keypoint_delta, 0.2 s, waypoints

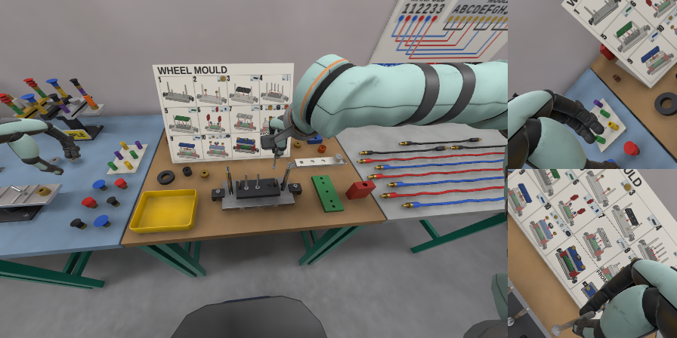R 58 274 284, 0 100 0, -26 0 97, 0, tips 12 31 104, 14 47 105, 5 37 60. L -363 249 222, 0 100 0, 10 0 -100, 30, tips 13 -18 105, 20 -60 105, 6 -61 106. Base. Head -6 39. Camera 1302, 2 77 64, 100 -2 0

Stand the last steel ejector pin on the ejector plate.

R495545496501501496499501505t500503499i501497499m500500500 L500500500501500495500500504t500500500i500501500m500500500 B500500500 E501500
